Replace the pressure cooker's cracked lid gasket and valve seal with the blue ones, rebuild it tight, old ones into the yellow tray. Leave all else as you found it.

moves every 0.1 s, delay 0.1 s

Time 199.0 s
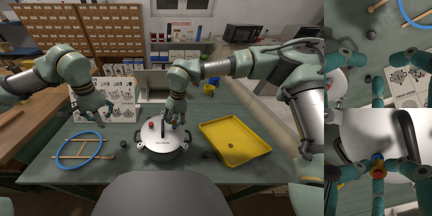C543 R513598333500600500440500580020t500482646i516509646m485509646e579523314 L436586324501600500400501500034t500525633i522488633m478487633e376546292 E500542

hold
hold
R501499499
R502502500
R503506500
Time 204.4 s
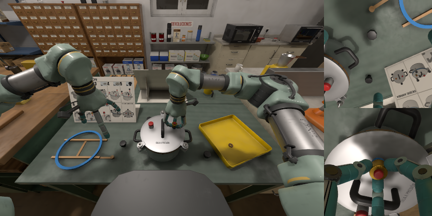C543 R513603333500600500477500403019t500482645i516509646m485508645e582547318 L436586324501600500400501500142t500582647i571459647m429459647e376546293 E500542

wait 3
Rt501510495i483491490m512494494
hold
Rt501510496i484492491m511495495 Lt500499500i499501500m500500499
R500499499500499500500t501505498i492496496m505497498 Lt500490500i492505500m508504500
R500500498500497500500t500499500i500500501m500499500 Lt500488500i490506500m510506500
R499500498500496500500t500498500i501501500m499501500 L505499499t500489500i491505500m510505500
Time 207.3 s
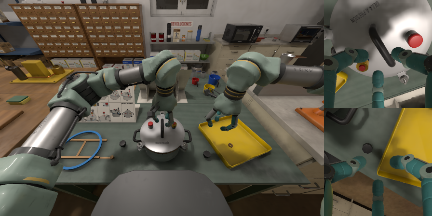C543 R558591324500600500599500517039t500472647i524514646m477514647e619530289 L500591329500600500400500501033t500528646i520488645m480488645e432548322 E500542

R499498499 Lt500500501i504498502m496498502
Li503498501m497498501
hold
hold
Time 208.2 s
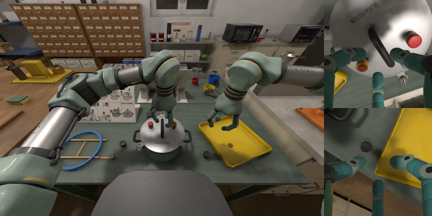C543 R559591324500600500599500517039t500472647i524514646m477514647e620530289 L500590329500600500400500501040t500528647i524486647m476486647e432548322 E500542

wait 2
L499504499
L499510499
L499520499
L499526500
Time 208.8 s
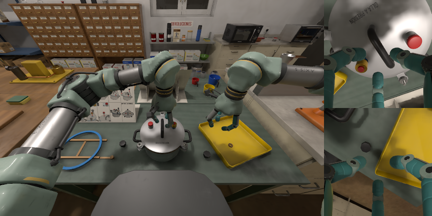C543 R559591324500600500599500517039t500472647i524514646m477514647e620530289 L500592329500600500400500501040t500528647i524486647m476486647e432549322 E500542

L499525499
L499520499
L499514499
L499510499
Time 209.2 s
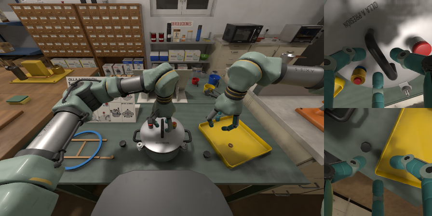C543 R559591324500600500599500517039t500472647i524514646m477514647e620530289 L500600329500600500400500501040t500528647i524486647m476486647e431555322 E500542

L499506499
hold
hold
hold
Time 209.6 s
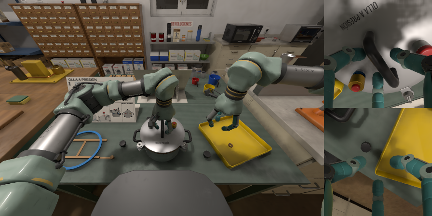C543 R559591324500600500599500517039t500472647i524514646m477514647e620530289 L500603329500600500400500501040t500528647i524486647m476486647e431558322 E500542

Lt500495500i496502500m504502500
Li496503500m504503500
Lt500494500i496503500m504503500
Lt500495500i496503500m504503500
Lt500495500i495502500m505502500
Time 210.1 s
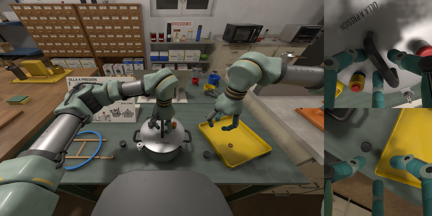C543 R559591324500600500599500517039t500472647i524514646m477514647e620530289 L500603329500600500400500501030t500523647i520488647m480489647e431558322 E500542

Lt500495500i495502500m505502500
Lt500495500i495502500m505502500
Lt500495500i495503500m505503500
Lt500495500i496503500m505503500
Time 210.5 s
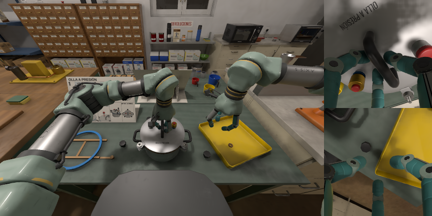C543 R559591324500600500599500517039t500472647i524514646m477514647e620530289 L500603329500600500400500501018t500516647i515491647m485491647e431558322 E500542

Lt500494500i495503500m505503500
Lt500500499i495503500m505503500
Lt500501499i495503500m505503500
Li495503500m505503500
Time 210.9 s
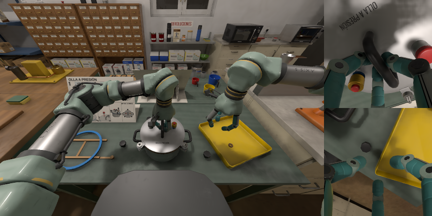C543 R559591324500600500599500517039t500472647i524514646m477514647e620530289 L500603329500600500400500501009t500514648i511494647m490494647e431558322 E500542

Li495503500m505503500
Lt500496498i495503497m505503497
Lt500483492i480511485m520511485
Lt500470481i467519466m533519466
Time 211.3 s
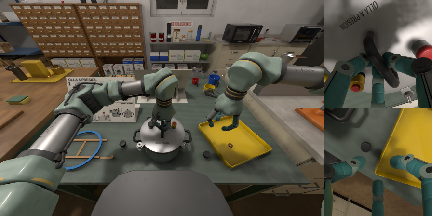C543 R559591324500600500599500517039t500472647i524514646m477514647e620530289 L500603329500600500400500501003t500515646i507497647m494497647e431558322 E500542

Lt500465473i461521454m539522454
hold
L498495499t500468475i462520457
hold
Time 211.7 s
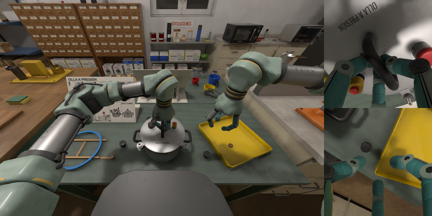C543 R559591323500600499599500517039t500472647i524514646m477514647e620530289 L500604329500600499400500501000t500509644i505499644m496499644e431558322 E500542

L497491498m538520457
L498487498
L498483498
L499481499
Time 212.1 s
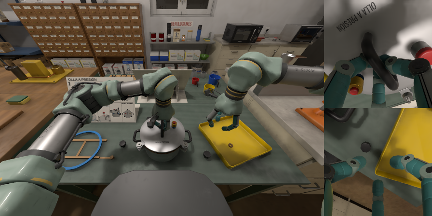C543 R559591323500600500599500517039t500472647i524514646m477514647e620530289 L499602329500600500400500501000t500509644i505499644m496499644e431557322 E500542

L499480499
L499477499
L499476498
L499477498
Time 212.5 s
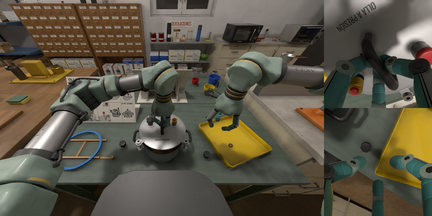C543 R559591323500600500599500517039t500472647i524514646m477514647e620530289 L499596329500600500400500501000t500509644i505499644m496499644e431552322 E500542

L499483498
hold
hold
L499496499
